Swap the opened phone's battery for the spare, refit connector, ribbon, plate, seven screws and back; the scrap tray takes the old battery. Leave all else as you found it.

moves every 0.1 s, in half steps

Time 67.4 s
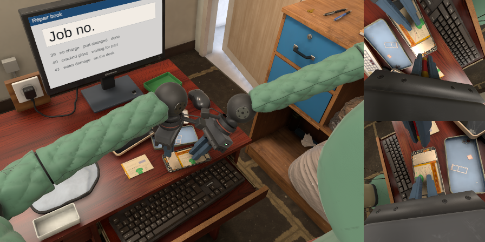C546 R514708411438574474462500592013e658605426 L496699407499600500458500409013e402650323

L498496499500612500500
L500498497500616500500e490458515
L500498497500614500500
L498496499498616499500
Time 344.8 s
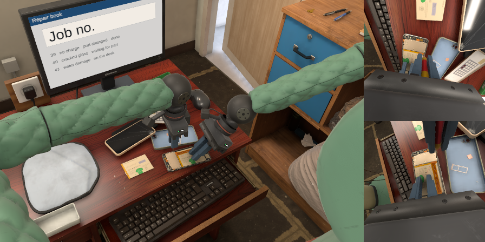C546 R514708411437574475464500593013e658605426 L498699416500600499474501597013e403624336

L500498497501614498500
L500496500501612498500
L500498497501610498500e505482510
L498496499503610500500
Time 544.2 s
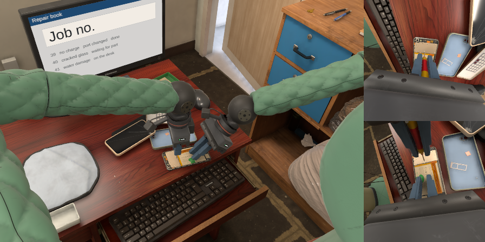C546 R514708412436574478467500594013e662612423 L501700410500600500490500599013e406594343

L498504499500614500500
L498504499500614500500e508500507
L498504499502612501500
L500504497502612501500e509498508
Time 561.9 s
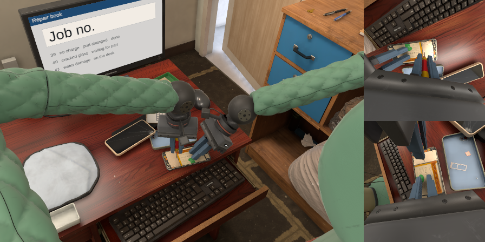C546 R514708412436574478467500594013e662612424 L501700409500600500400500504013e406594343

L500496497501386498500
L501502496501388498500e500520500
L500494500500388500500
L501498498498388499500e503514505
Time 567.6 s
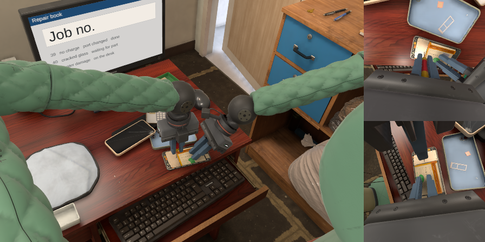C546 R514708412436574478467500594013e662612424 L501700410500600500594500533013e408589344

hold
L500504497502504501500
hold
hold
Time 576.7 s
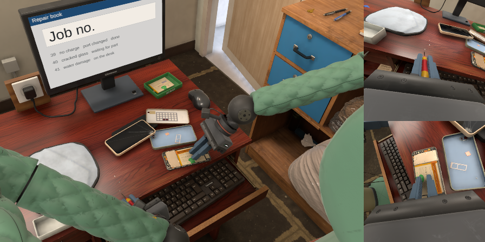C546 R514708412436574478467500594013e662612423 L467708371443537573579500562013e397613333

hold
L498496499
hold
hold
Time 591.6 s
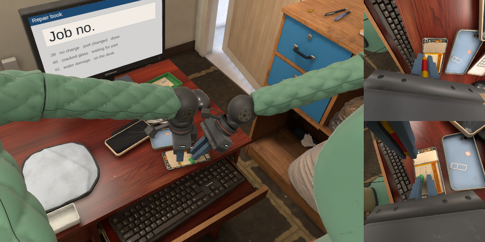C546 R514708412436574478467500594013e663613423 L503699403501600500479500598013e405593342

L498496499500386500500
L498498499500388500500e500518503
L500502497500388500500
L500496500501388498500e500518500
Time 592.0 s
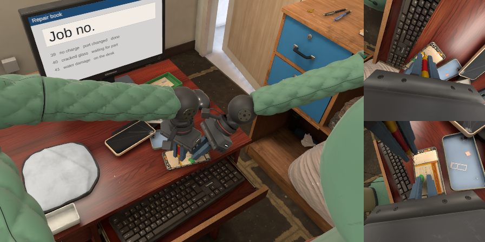C546 R514708412436574478467500594013e662611424 L503699403500600501415500552013e404596341

L500498497501388498500
L500496497498386499500e498520499
L498496499498388499500
L498498499500388500500e500518500
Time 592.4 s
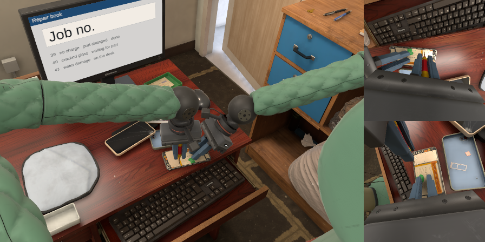C546 R514708412436574478467500594013e662612423 L503699403500600501404501472013e403598340

L498500496500386500500
L500498497500390500500e498522499
L500498497500386500500
L500496497500392500500e503526500
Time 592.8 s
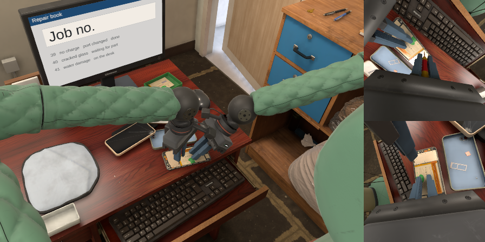C546 R514708412436574478467500594013e663613423 L503699403500600500454500411013e403602339

L500498497500428500500
L501500498500470500500
L500504497
hold
L498500499
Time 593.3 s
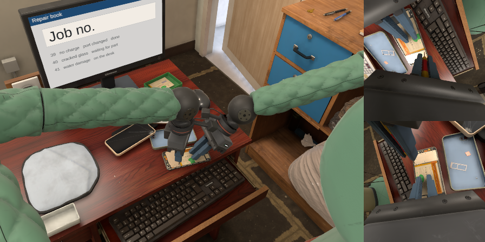C546 R514708412436574478467500594013e662611424 L503700403500600500476500403013e403604339

hold
L501500498502500501500
hold
hold
L498500499
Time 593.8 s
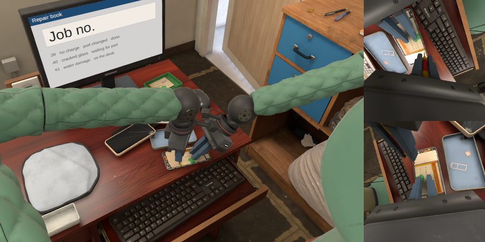C546 R514708412436574478467500594013e662611424 L503700403499600500476500403013e403604339

hold
hold
hold
L498502499500546500500e508498507
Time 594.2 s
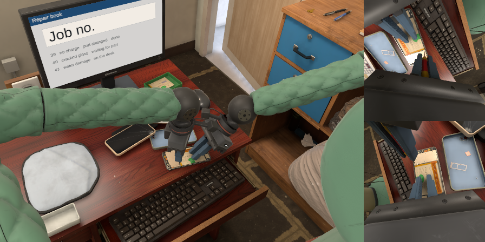C546 R514708412436574478467500594013e662611424 L503700403499600500472500404013e403604339

L498504499500592500500
L498506499501612498500e508486509
L498504499503612500500
L500504497502616501500
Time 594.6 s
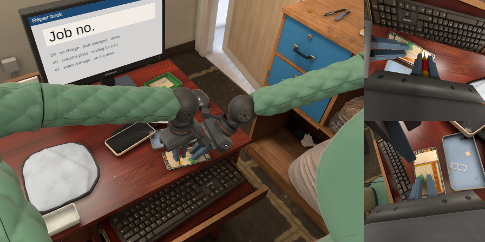C546 R514708412436574478467500594013e662613423 L503700403500600501412501453013e403600340

L498504499502616501500e511492509
L498504499500612500500
L498506499500616500500e512492510
L500504497502614501500
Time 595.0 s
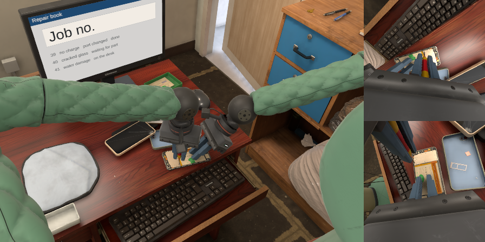C546 R514708412436574478467500594013e662612424 L504700403500600500405500532013e404597341

L500504497502614501500e508492509
L498504499502616501500
L498504499500614500500e509492508
L498504499500616500500
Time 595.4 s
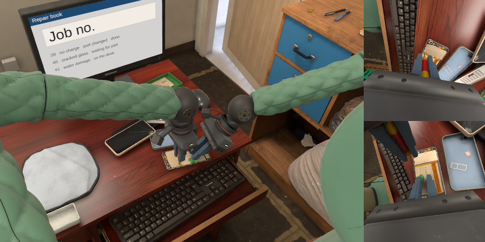C546 R514708412436574478467500594013e662612424 L504700403501600500450501587013e405594342

L498504499502614501500e511494509
L498504499503614500500
L498504499503614500500e506500505
L498504499503614500500
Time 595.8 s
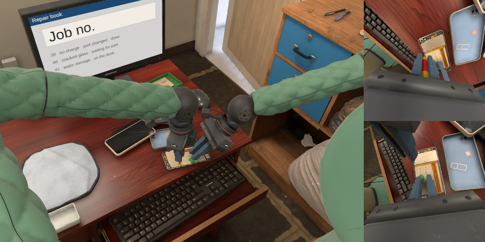C546 R514708412436574478467500594013e662612423 L504700403501600499530500595013e406592342

L498504499502612501500e511496509
L498504499502612501500
L498504499503614500500e508496507
L498504499501612498500
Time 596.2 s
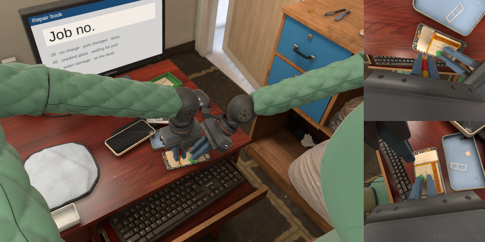C546 R514708412436574478467500594013e662612424 L504700403500600499590500543013e407589343

L498504499501614498500e506500505
L498504499502610501500
L498504499502574501500
hold
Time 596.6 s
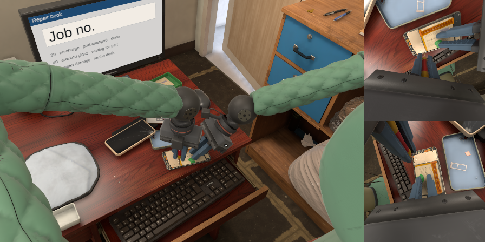C546 R514708412436574478467500594013e662612424 L503700403499600499596500473013e408588344

L498504499501506498500
hold
hold
L498500499
L498494499502494501500
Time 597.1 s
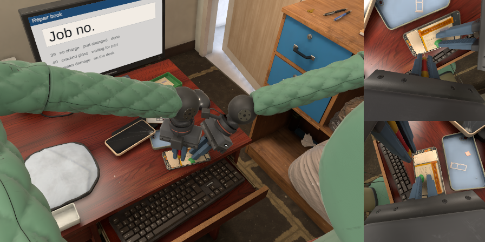C546 R514708412436574478467500594013e662612423 L503700403500600499596500472013e408588344

L498494499500456500500e503504503
L500494497501414498500
L500496497500392500500e502514501
Re488506505 L500498497500388500500
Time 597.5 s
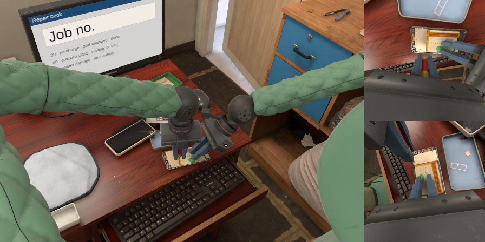C546 R514708412436574478467500594013e662612423 L503699403500600499597500524013e407588343

L500498497500390500500
L500496497500388500500
L501500496500386500500e496522499
L498496499500388500500
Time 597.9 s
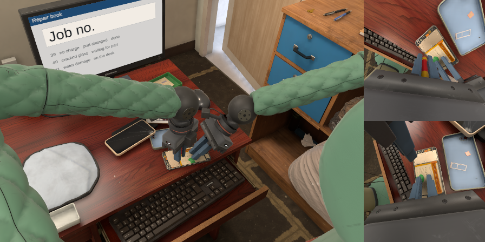C546 R514708412436574478467500594013e662611424 L503699403501600499558500581013e406590343

L498498499500386500500e502518501
L500502497500388500500
L501496498500388500500e503516503
L501494498500386500500
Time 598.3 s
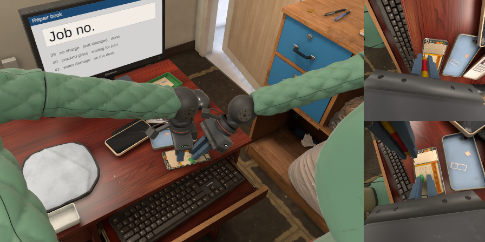C546 R514708412436574478467500594013e662612423 L503699403501600500480500598013e406592342

L500498497500386500500e502516501
Re488508505 L498500496501388498500
L498496499501386498500
L500494500500388500500
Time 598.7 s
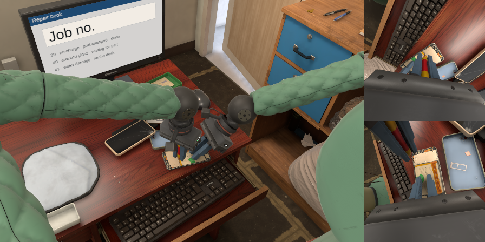C546 R514708412436574478467500594013e662612423 L503699403501600501409500542013e405593341

L500502497498390499500e497528500
L498498499498386499500
L498498499500388500500e500522500
L500498497500386500500
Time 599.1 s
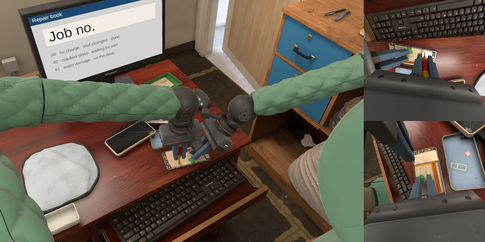C546 R514708412436574478467500594013e662612423 L503699403500600500407500462013e404597341

L500496497500388500500e498520499
L498498496500386500500
L500498497500394500500e498518499
L500500497500428500500
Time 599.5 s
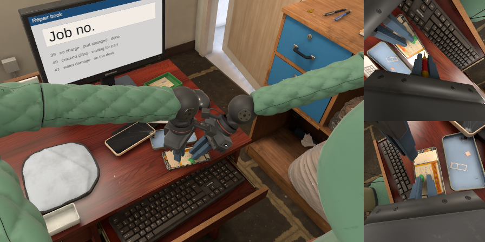C546 R514708412436574478467500594013e662612423 L503699403500600500463500407013e403601340

L500498497500470500500
L500500497
L498500499502500501500
hold
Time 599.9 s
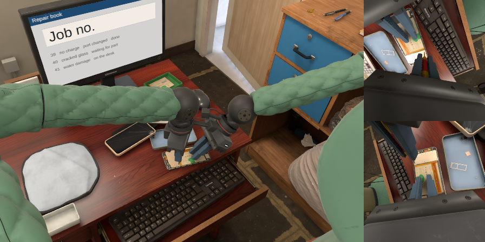C546 R514708412436574478467500594013e662612423 L503700403500600500476500403013e403601340

L501500498
hold
hold
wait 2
L500498497
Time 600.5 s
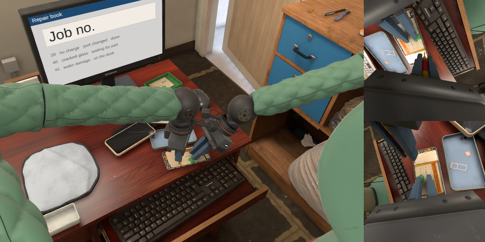C546 R514708412436574478467500594013e662612423 L503700403499600501475500403013e403601340

L500496497500500497500
hold
L497496497500500500500
L500498497
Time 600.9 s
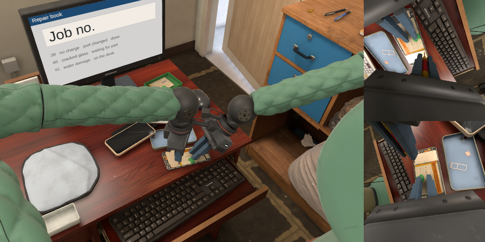C546 R514708412436574478467500594013e662612423 L503700403500600500475500403013e403601340

L500500497
L500500497
L500500497500500503500
hold
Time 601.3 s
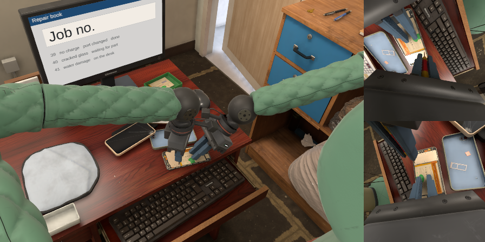C546 R514708412436574478467500594013e662612423 L503700403499600500475500403013e403601340

hold
hold
L498498499500500497500
L498496499
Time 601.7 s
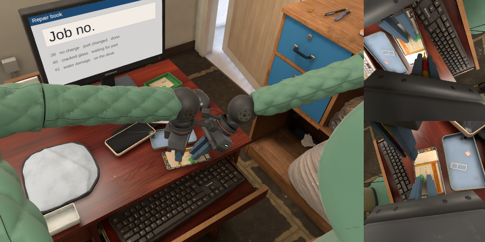C546 R514708412436574478467500594013e662612423 L503700403499600500475500403013e403601340

hold
hold
L500498497
L500500497
hold
L500500497
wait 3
L500498497
L500496497
hold
hold
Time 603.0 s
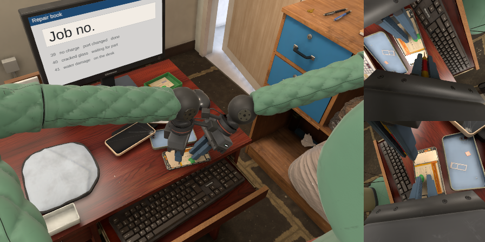C546 R514708412436574478467500594013e662612423 L503700403500600500475500403013e403601340

L500498497
L500500497
hold
L500500497
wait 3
L500502497500546500500e509500508
L500504497500592500500
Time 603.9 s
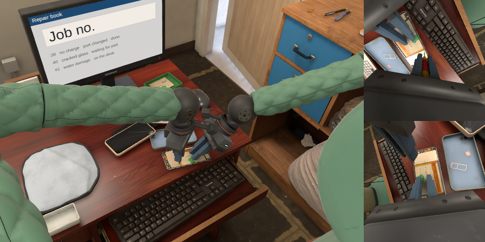C546 R514708412436574478467500594013e662612423 L503700403499600500455500411013e403601340

L500504497500612500500e512492510
L500504497500614500500
L500504497500614500500e512492510
L500504497500614500500
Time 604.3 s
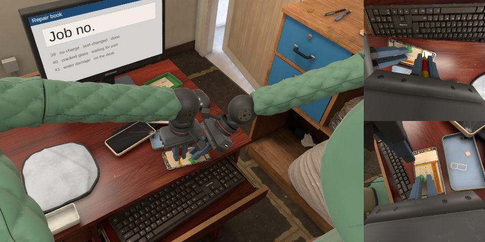C546 R514708412436574478467500594013e662612424 L503700403500600501404500471013e404597341

L500504497500616500500e508494509
L500504497500616500500
L500504497500612500500e509492508
L500504497500612500500
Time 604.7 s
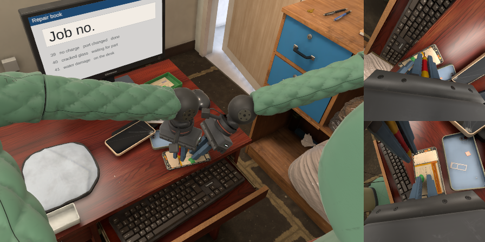C546 R514708412436574478467500594013e662612423 L503700403500600501409500542013e405594342

L500504497500612500500e509498508
L500504497502614501500
L500504497502614501500e511496509
L500504497500612500500
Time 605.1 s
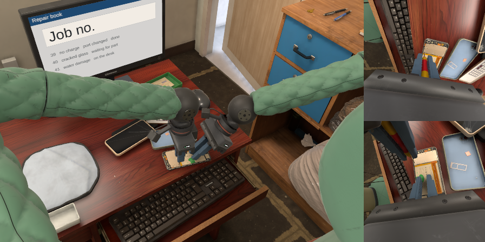C546 R514708412436574478467500594013e662612423 L504700403500600500478500598013e406591342

L498504499500612500500e508502507
L500504497500614500500e509500508
L500504497500616500500
L500504497500616500500e509500508
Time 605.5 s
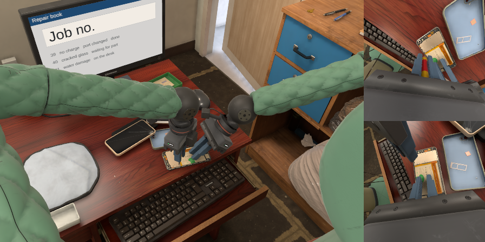C546 R514708412436574478467500594013e662612423 L504700403500600499557501582013e407590343

L500504497500616500500
L500504497501614498500e506502505
L498504499501612498500
L498504499500612500500e509504508
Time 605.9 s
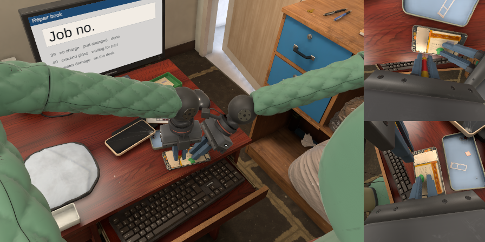C546 R514708412436574478467500594013e662612423 L503700403500600499599500514013e408588344

L498504499500606500500
L500504497500574500500e509504508
L500504497503530500500
hold
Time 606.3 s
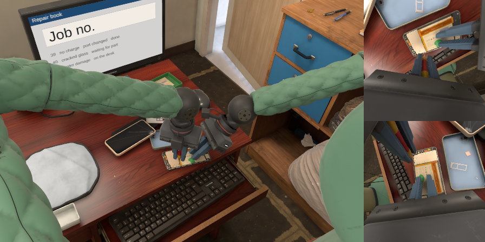C546 R514708412436574478467500594013e662612423 L503700403499600500596500471013e409586344

L498504499500500500500
hold
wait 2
L500500497
L500494497500492500500
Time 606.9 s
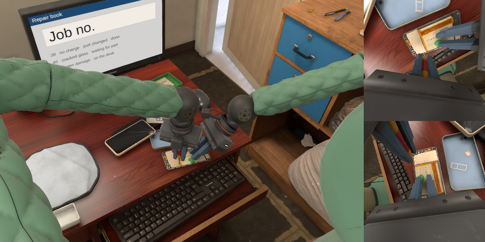C546 R514708412436574478467500594013e662612423 L503700403500600499596500472013e409586344

L500494497500454500500
L500494497501414498500e502510501
L500496497501394498500
L500496497500388500500e503512503
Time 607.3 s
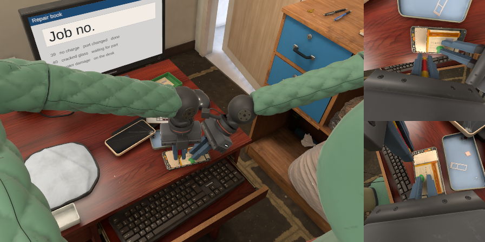C546 R514708412436574478467500594013e662612423 L503699403501600500597500523013e408587343

L500498497500388500500
L500498497500386500500
L498498499500388500500e499514502
L498498499500388500500
